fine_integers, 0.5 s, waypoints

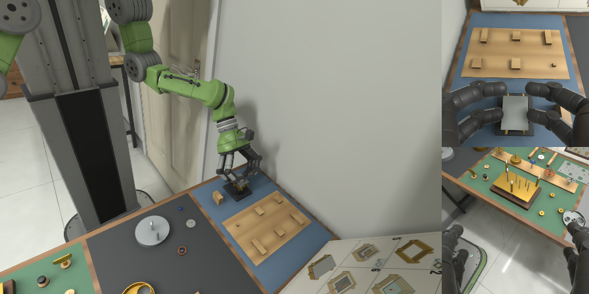R 255 -445 139, 61 28 -74, 46 -89 5, 126, tips 18 -74 147, 18 74 147, -18 74 147, -18 -74 147. L 514 243 62, 67 -7 -74, -9 -100 0, 19, tips 18 18 130, 18 -17 129, -18 -22 131, -18 22 130. Base. Camera 769 -153 527, -54 58 -61, 66 74 12
25499,-44492,13894,-27268,-6976,-10774,12610,1844,-7384,14667,1842,7365,14673,-1842,7365,14673,-1842,-7366,14673,51392,24273,6174,28957,-1354,11118,1882,1842,1788,12962,1842,-1695,12864,-1842,-2168,13066,-1842,2172,13046,0,0,0

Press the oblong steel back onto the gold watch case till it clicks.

25503,-44491,13891,-27270,-6976,-10768,12610,1844,-7381,14668,1842,7362,14674,-1842,7362,14674,-1842,-7362,14674,51381,24209,5743,28999,-1245,11124,1899,1842,1779,12967,1842,-1692,12846,-1842,-1679,12887,-1842,1672,12847,-4,-1,-2
